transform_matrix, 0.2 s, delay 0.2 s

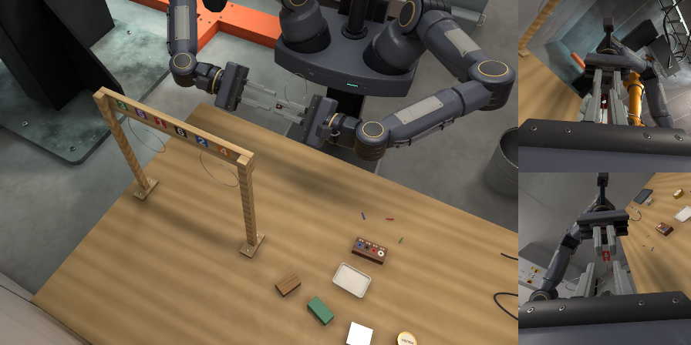R 528 -83 261, -3 99 -13, 70 -7 -71, 25. L 546 -42 270, -16 -98 -8, -70 5 71, 11. Camera 1157 190 979, -50 -24 -83, -40 92 -3
right matrix: 0.714 0.700 -0.031 0.528 0.115 -0.073 0.991 -0.083 0.691 -0.710 -0.133 0.261; gripper: 0.025
left matrix: 0.697 -0.700 -0.156 0.546 -0.170 0.050 -0.984 -0.042 0.697 0.712 -0.084 0.270; gripper: 0.011

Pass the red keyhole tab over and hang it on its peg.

right matrix: 0.714 0.700 -0.030 0.528 0.114 -0.074 0.991 -0.083 0.691 -0.710 -0.132 0.261
left matrix: 0.688 -0.705 -0.169 0.545 -0.166 0.074 -0.983 -0.041 0.706 0.705 -0.066 0.273; gripper: 0.000
